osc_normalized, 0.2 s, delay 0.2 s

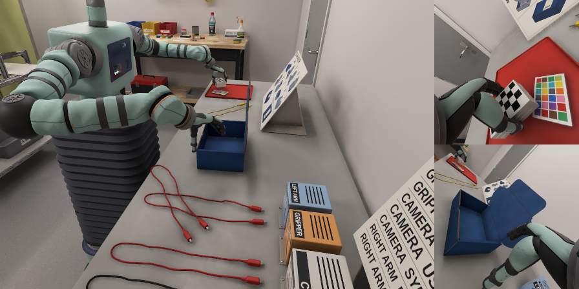R 477 -316 151, 18 19 -97, 67 69 26, 81, tips 13 -11 103, 17 89 104, 4 90 105. L 405 561 47, 1 1 -100, -91 -42 -1, 51, tips 13 -7 105, 18 -70 105, 3 -71 105. Base. Camera 588 -986 532, -11 86 -50, 99 13 1

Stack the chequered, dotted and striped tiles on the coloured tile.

[0.000, 0.000, 0.000, 0.000, 0.000, 0.000, -1.00, 0.000, 0.000, 0.000, 0.000, 0.000, 0.000, 0.000, 0.000, 0.000, 0.024, -0.133, -0.008, 0.004, 0.002, 0.387, 0.12, 0.000, 0.000, 0.000, 0.000, 0.000, 0.000, 0.000, 0.000, 0.000, 0.000, 0.000, 0.000]
